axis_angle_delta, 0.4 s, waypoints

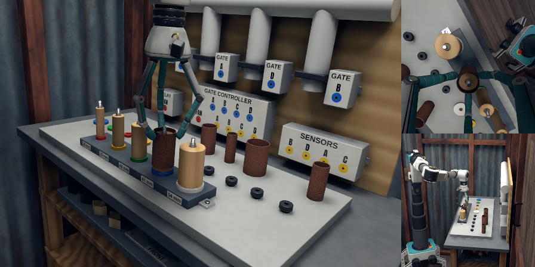R 352 -414 985, 0 0 -100, -5 100 0, 46, tips 0 -30 199, 25 15 200, -25 15 199. Base. Camera -221 -640 1196, 91 24 -32, 28 -96 7

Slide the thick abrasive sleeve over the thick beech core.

position: 3.9 -6.2 3.0; rotation: 0.14 0.03 -0.99 0.3; gripper: 6.8; thumb: 0.0 -1.0 0.0; index: 0.9 0.5 0.0; middle: -0.9 0.5 0.0
base: 0.0 0.0 0.0
